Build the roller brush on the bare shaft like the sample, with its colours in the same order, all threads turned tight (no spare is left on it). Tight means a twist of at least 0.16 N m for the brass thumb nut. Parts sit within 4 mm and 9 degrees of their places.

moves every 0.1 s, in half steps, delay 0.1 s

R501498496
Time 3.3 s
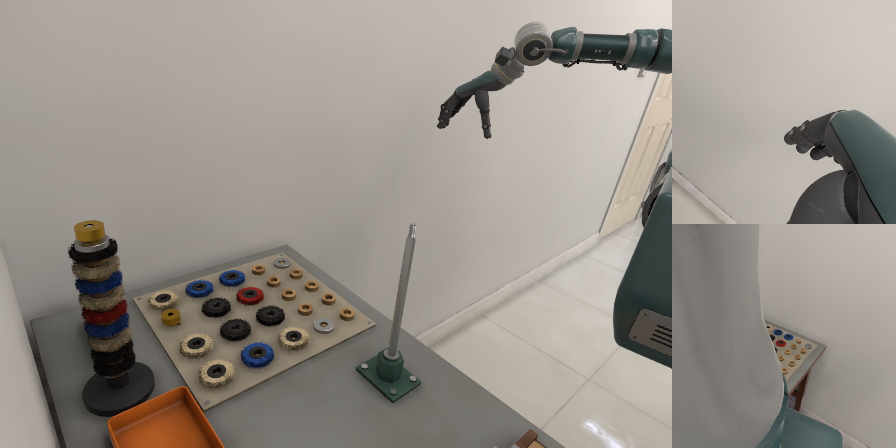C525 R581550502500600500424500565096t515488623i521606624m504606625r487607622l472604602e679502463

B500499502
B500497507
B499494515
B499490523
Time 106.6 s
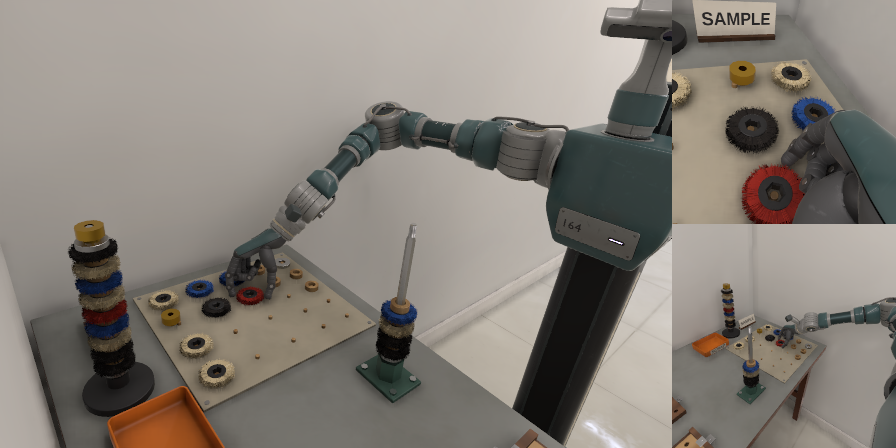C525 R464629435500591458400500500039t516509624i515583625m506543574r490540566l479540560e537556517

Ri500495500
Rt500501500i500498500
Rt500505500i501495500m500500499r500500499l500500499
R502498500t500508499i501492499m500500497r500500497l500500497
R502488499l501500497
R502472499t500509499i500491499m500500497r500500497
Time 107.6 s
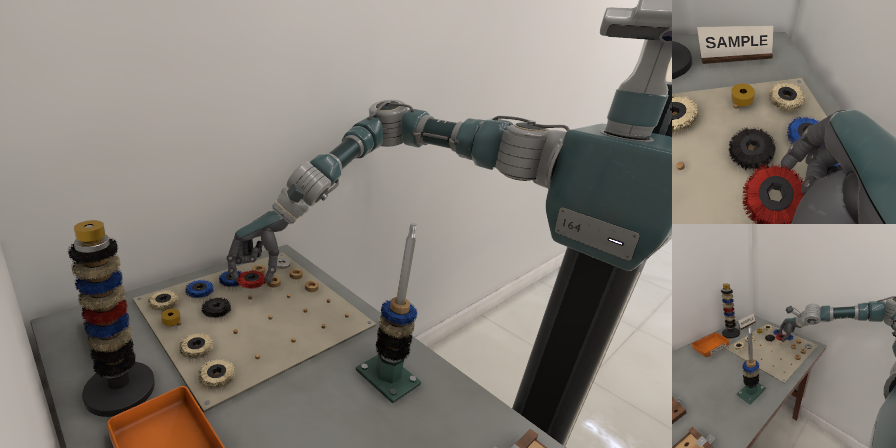C525 R466619434500591458400500501034t515512624i515579625m506544569r490540561l479540555e539555519

R553416462
R560424457m500500497r500501498l500501498
R565428454
R568428451
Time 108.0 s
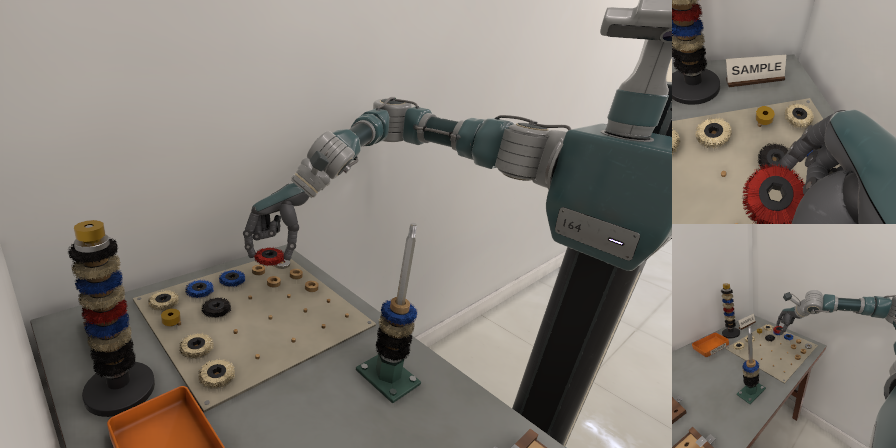C525 R477599426499591458400500501034t515512624i515579625m506544565r490540558l478541553e540553521

R568430451m500501499r500501499l500501499
R568430451
R567430453e480478472
R567430453r499502499e477470467
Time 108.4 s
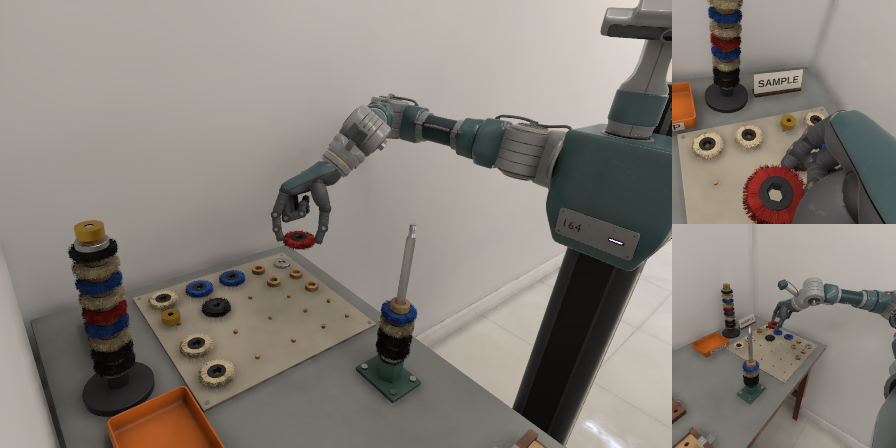C525 R490585417499591458400500501034t515512624i515579625m506544563r490541557l478542552e537551517

R567428453
R568430451
R568430451
R568434451
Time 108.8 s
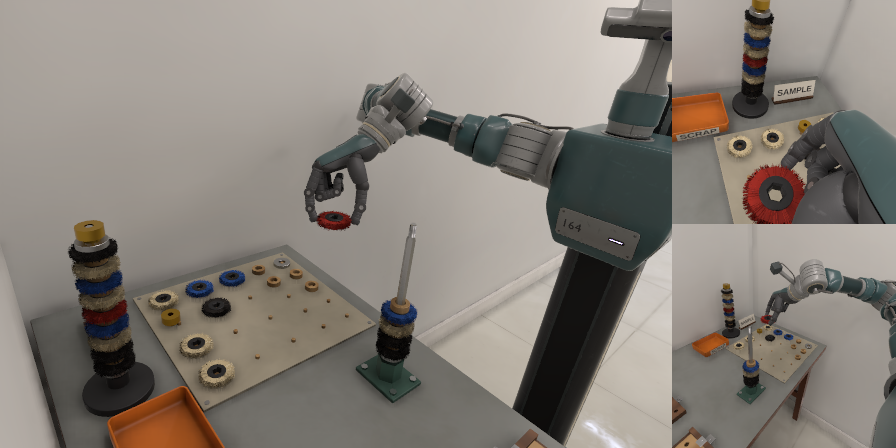C525 R506568405499591458400500501034t515512624i515579625m506545563r490543556l478542552e531544508

R575444449
R580456446
R580474444e483454430
R575490449
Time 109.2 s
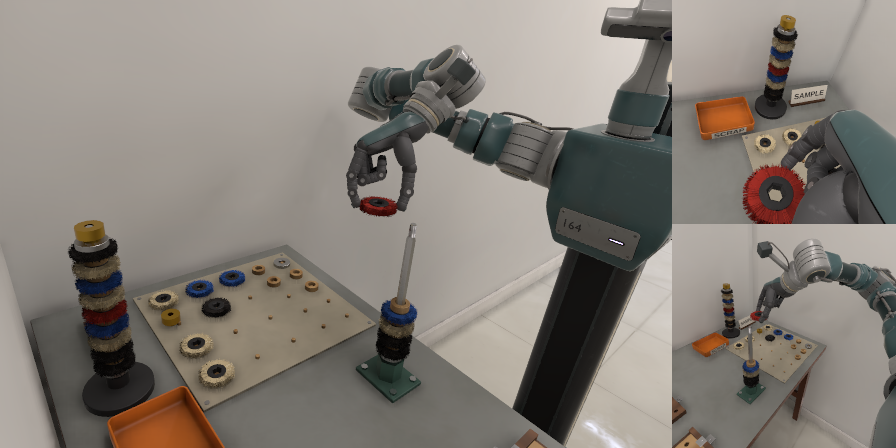C525 R522557394499591458400500501034t515512624i515579625m506545563r490543556l478542552e525535493

R559498461
R539502475
R520502486
hold
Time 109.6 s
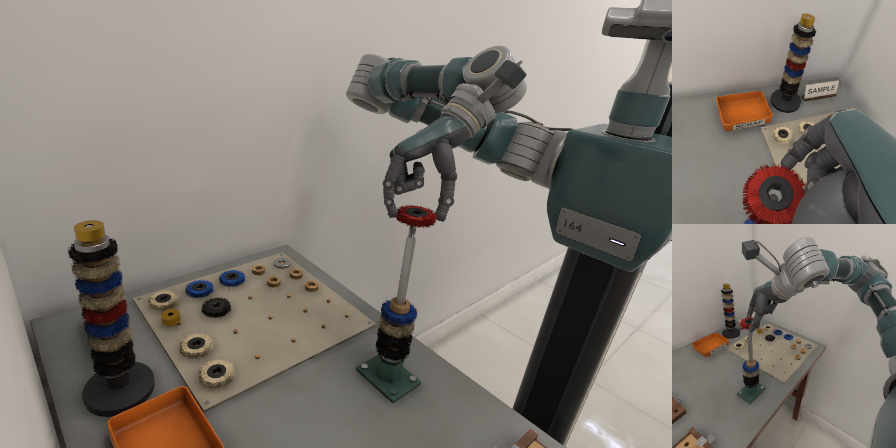C525 R533557387499591458400500501034t515512624i515579625m506545563r490543556l478542552e523528480

hold
hold
R500498502
R495500503
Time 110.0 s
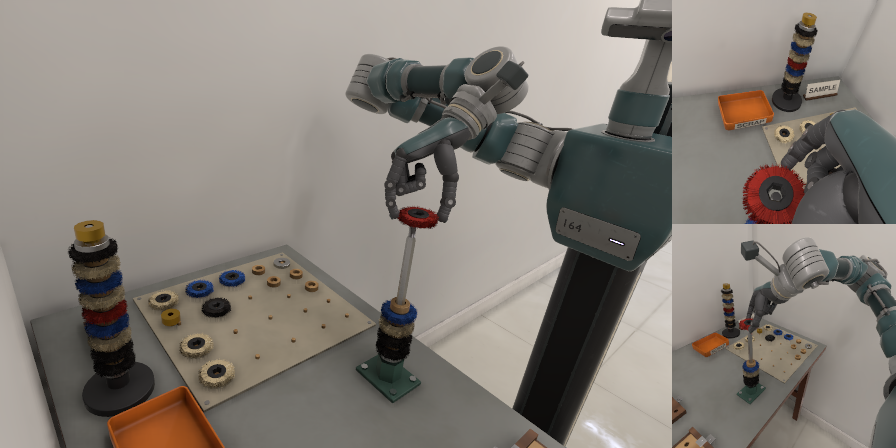C525 R533557386500591458400500501034t515512624i515579625m506545563r490543556l478542552e523528479

R496502501
R500508500
R504516499
R504522499
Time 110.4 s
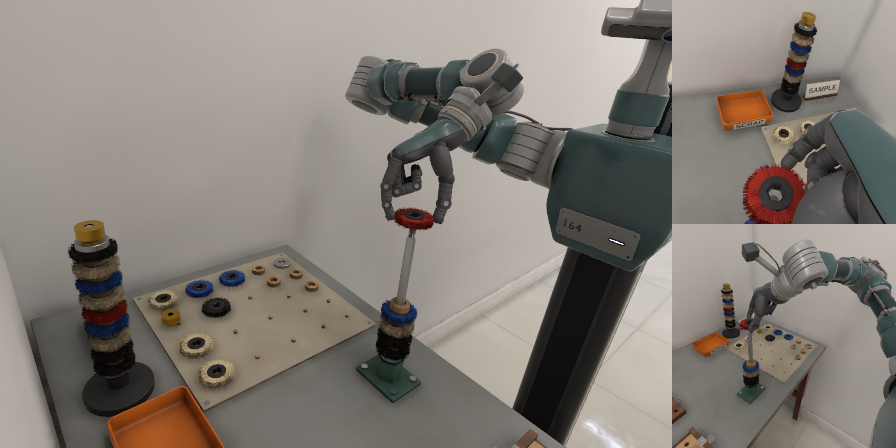C525 R532558387500591458400500501034t515512624i515579625m506545563r490543556l478542552e523529480

R502524500
R504524501
R504524499
R502526499
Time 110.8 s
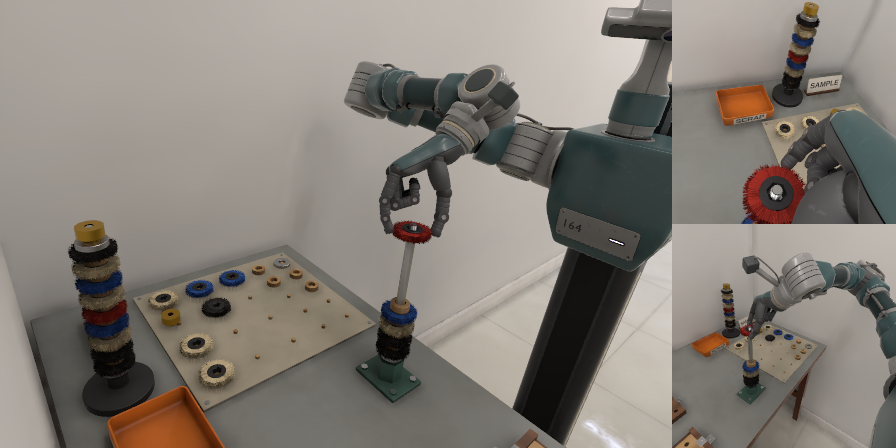C525 R532563387500591458400500501034t515512624i515579625m506545563r490543556l478542552e522531480

R504536501
R504548501
R502560500
R502570499
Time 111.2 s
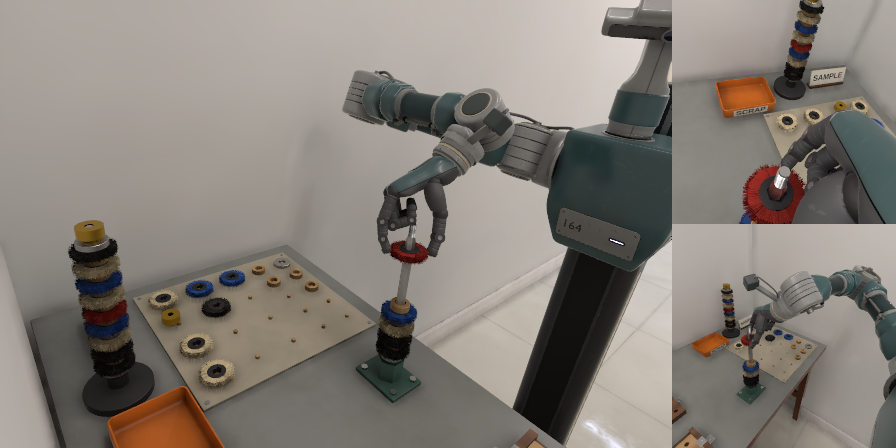C525 R532573387499591458400500501034t515512624i515579625m506545563r490543556l478542552e521535480

R504576499e493532504
R504572501e495530505
R504556501e495528503
R504538501e497518503
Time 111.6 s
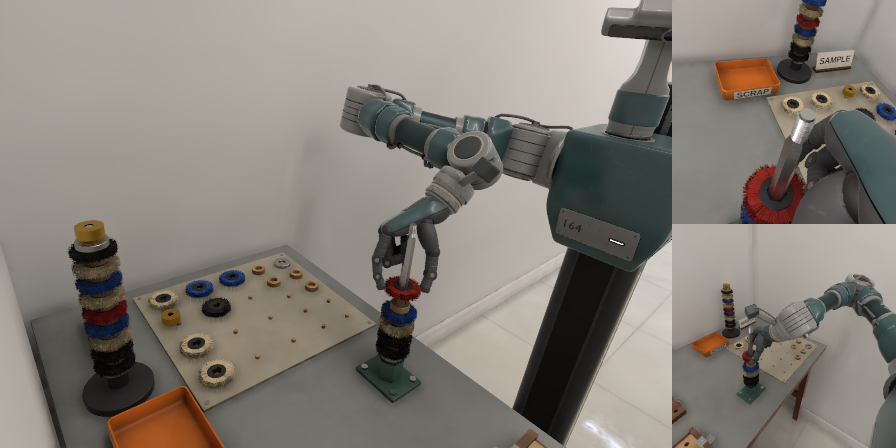C525 R532587387500591458400500501034t515512624i515579625m506545563r490543556l478542552e520542480

R504518499
R504504499500500500500
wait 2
R502500500t500504500i501496500
R502498500t500499500i500499500
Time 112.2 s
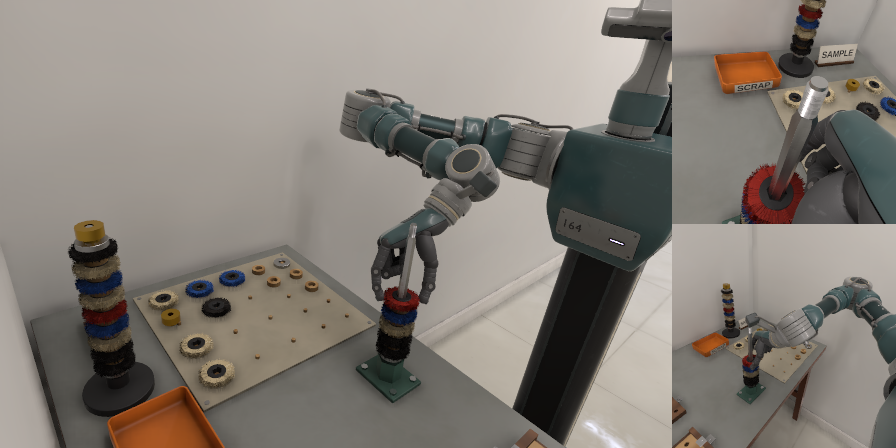C525 R532592387500591458400500501035t515512624i515579625m506545563r490543556l478542552e520544479

Ri500501500
R502498499t500499500i500502500
Rt500498500i500502500
R501498502t500497500i500503500
R502494517t500493500i500507500m500499504r500499502l501498502
R498490534t500495500m500500506r501497504l500499503
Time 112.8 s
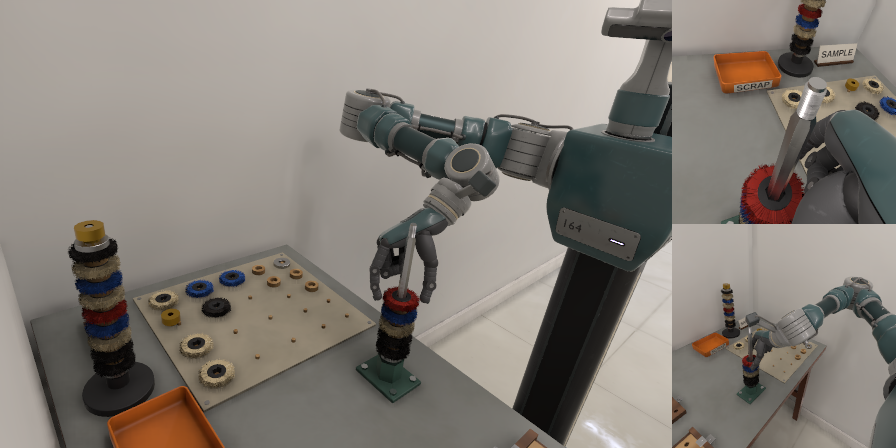C525 R532592387500591458400500501040t515509624i515583625m506545564r490543556l478542552e520544480

R483490553m500500506r500498506l500498505
R465494567m500500506r500499504l500499503
R452502577i500501500m500499505l500500503
R445512579r500500502l501500502
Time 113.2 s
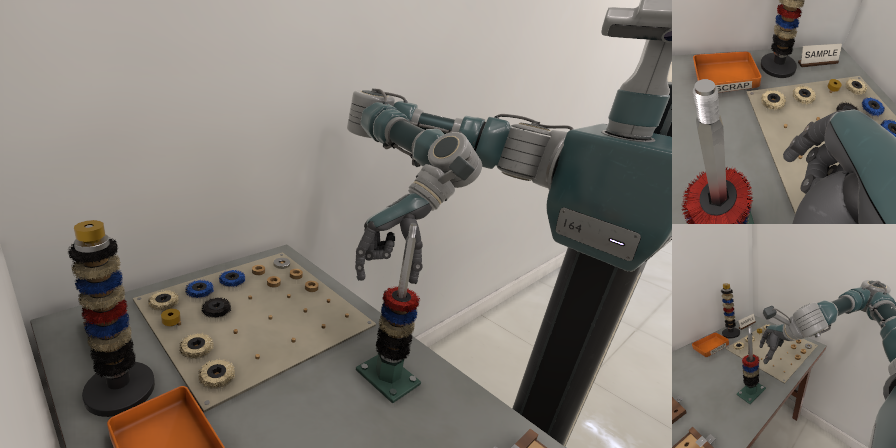C525 R527591398500591458400500501047t515504624i515588625m506544571r490540562l478540556e524546495

R447524581r500500502
R451532580r500500502l501500501
R453538579r500500502l500500501
R453540579
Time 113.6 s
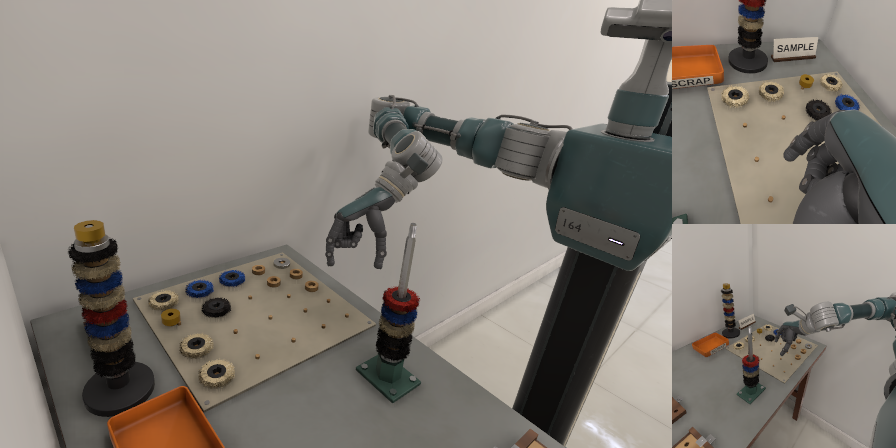C525 R514597418500591458400501501047t515504624i515589625m506543574r490540565l479540558e538552519

R453540581
R453540579l501499501e575514556
R454540577
R457544574
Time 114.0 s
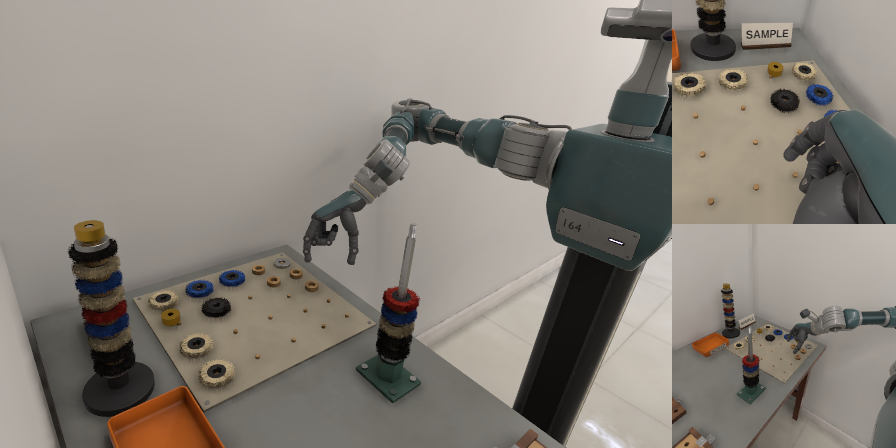C525 R503606435500591458400501501047t515504624i515589625m506543574r490540566l479539560e554555533

R466554562
R477562544
R488554524
R496540509
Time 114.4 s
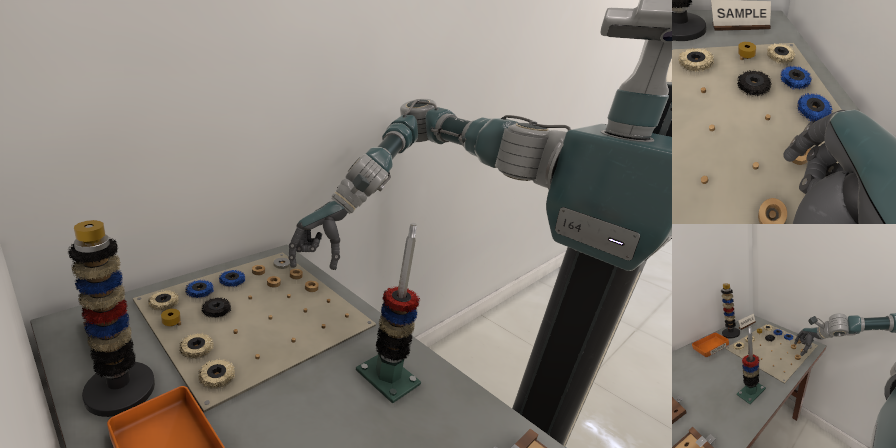C525 R496618447500591458400501501047t515504624i515589625m506543574r490540566l479539560e562555537

R502520500
hold
R502498499
hold
hold
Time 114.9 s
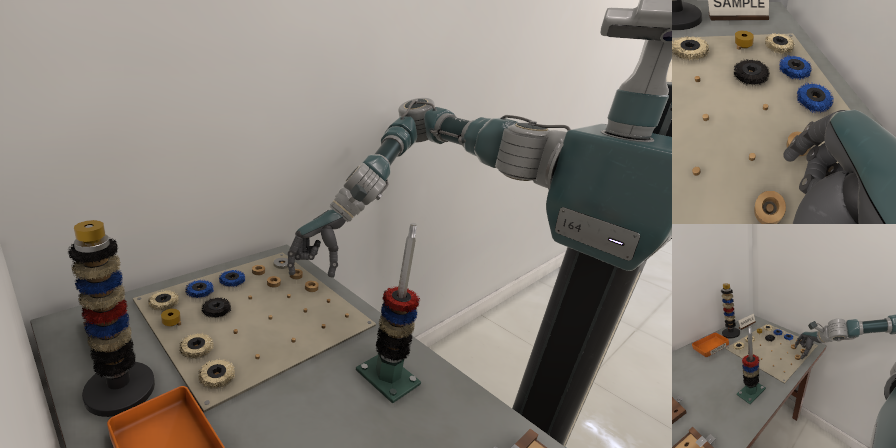C525 R496622448500591458400500501047t515504624i515589625m506543574r490540566l479539560e561555537

hold
R502510499t500506500i500494500
R502524499t500512500i500489500
R502532499t499512500i500488500
R502530499500498502500t499506500i500494500
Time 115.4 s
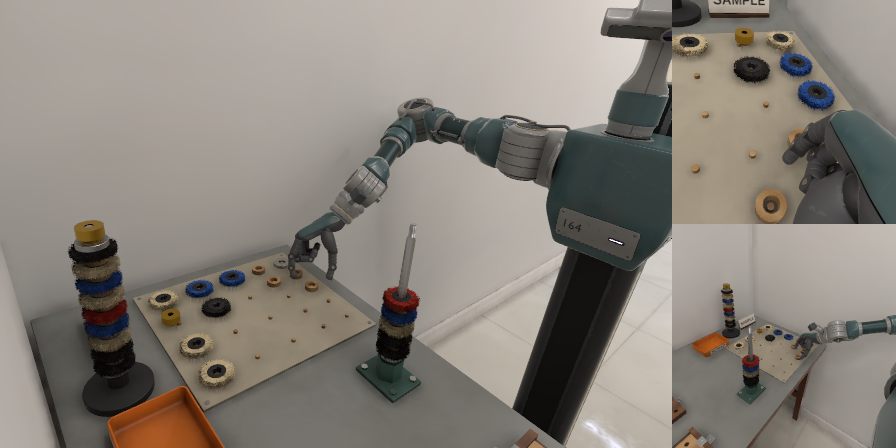C525 R496624448500591458400500501042t515508624i515585625m506543574r490540566l479539560e560555536

R504522499t500503500i500496500l500500499
R504512499t500499500l500501500
Rt500503500i500497500
R502502500t500501500
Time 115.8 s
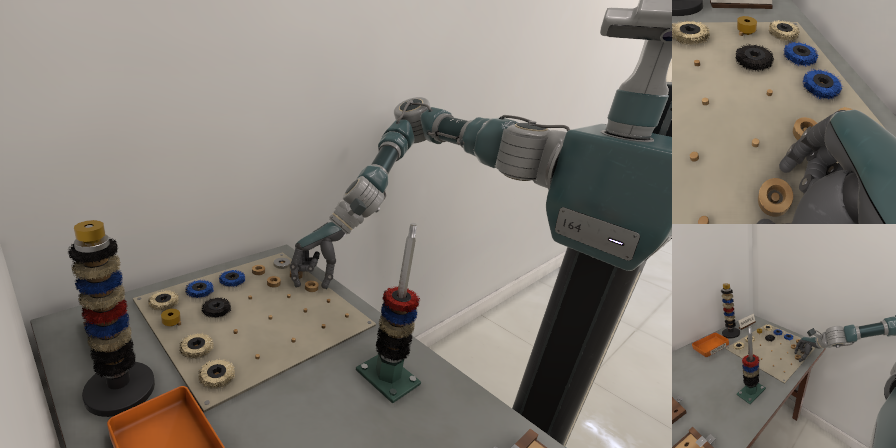C525 R496630447500591458400500500028t515517624i515576625m506543574r490540566l479539559e558555535

Rt501506499i501493499m500500499r500500499l500500499
Rt500511498i501489498m500500497r500500497l500500497
Ri501489498m500500497
R502500499500500500500m500500497r500500497l501500497
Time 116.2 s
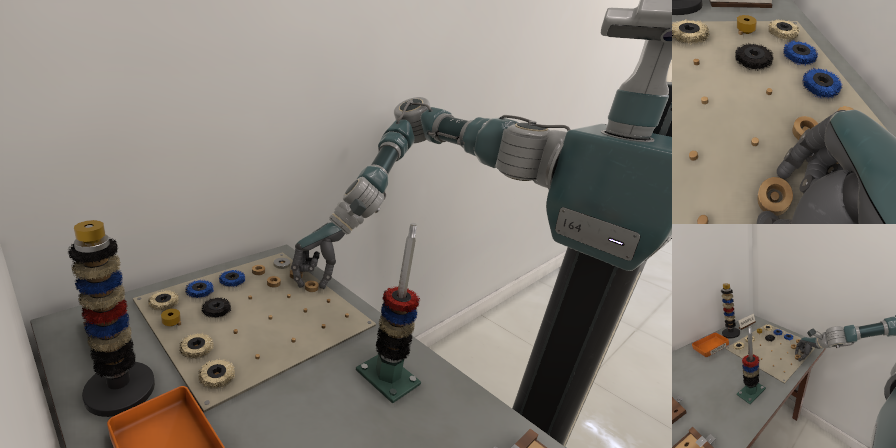C525 R496630448500591458400500500016t516524623i516567624m506543572r490540564l479540558e558555535

R502498499t500501501i500500501m500500497r500500497
Rt500500501m500500497l501501498
Rt500501500i500499500r500501498l500501498
Rt500503500i500497500m500501499
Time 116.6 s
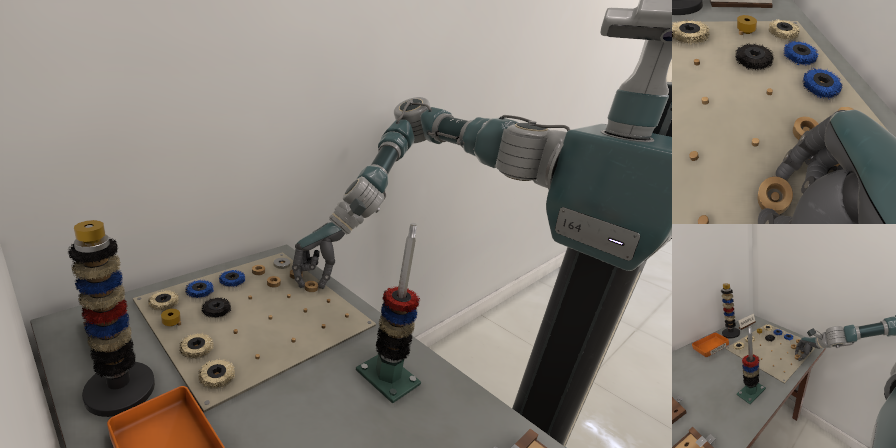C525 R496630448500591458400500500016t516524624i516567625m506543568r490540560l479540555e558555535

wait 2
Rt500503500i500496499m500500501l500500501
Rt500504500
R500498498r500501501
R500488498
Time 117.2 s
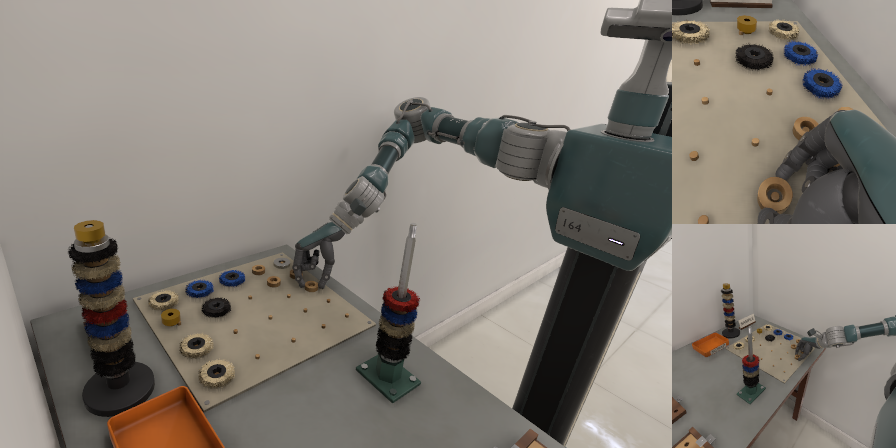C525 R496630448500591458400500500015t516525624i516566625m506544568r490541560l478541555e558555535

R502472499e515504508
R505444497e522508512
R506420491
R514408477
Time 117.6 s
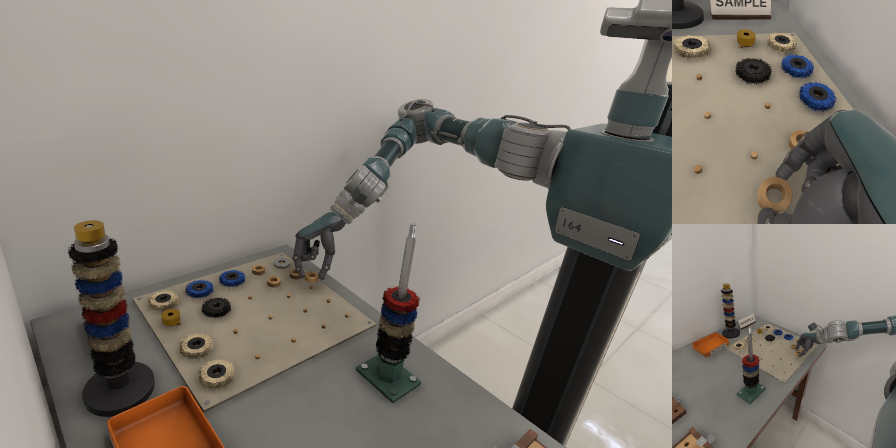C525 R496621447500591458400500500015t516525625i516566625m506544568r490542561l478541555e561556537

R521406464
R531410450
R538416439
R539418436
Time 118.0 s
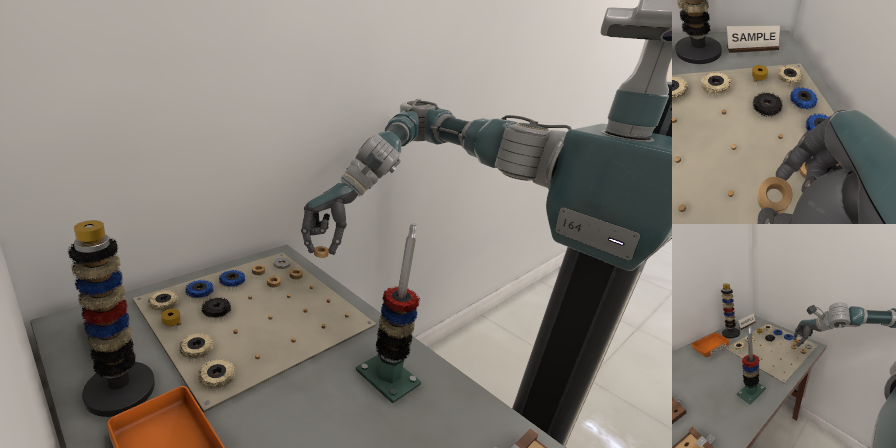C525 R500603440500591458400500500015t516525625i516566625m506544568r490542561l478541555e560555537

R539420436t499505499i500494499
R539420436r500500499l501500499
R539420436t500506499i501493499m500500499
R541420434
